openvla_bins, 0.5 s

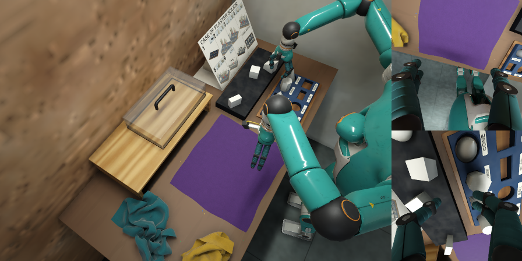R 409 -297 1313, 3 53 85, 67 62 -41, 59, tips 0 -39 145, 12 37 146, -12 38 147. L 229 58 916, 3 51 86, 35 -81 47, 126, tips 0 75 145, 12 -74 147, -12 -74 147. Base. Camera 1121, -4 -51 -86

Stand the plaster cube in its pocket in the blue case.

78 104 141 128 95 74 120 128 128 128 128 128 128 128 128 128 128 128 128 128 128 128 255 128 128 128 128 128 128 128 128 128 128 128 128
